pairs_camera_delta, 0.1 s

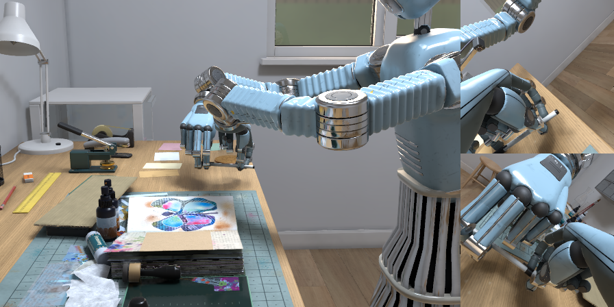R -67 22 1358, -1 97 24, -16 24 -96, 12, tips 16 73 127, 25 101 127, 7 100 127, -9 63 71, -20 61 62. L 28 24 1345, 0 97 24, -17 24 -96, 3, tips 16 -78 126, 26 -97 127, 6 -97 126, -10 -64 58, -22 -62 51. Camera 406, 0 -97 -24

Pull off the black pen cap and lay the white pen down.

R: position x=+0 y=+0 z=+0 grip=-7 thumb thumb_x=+1 thumb_y=+5 thumb_z=-3 index index_x=+0 index_y=-5 index_z=-1 middle middle_x=-1 middle_y=-5 middle_z=-1 ring ring_x=+0 ring_y=-1 ring_z=-4 little little_x=+1 little_y=+0 little_z=-4 | L: grip=-3 thumb thumb_x=+1 thumb_y=-6 thumb_z=-2 index index_x=-1 index_y=+3 index_z=-1 middle middle_x=+0 middle_y=+3 middle_z=-1 ring ring_x=+0 ring_y=+0 ring_z=+1 little little_x=+1 little_y=+0 little_z=+0
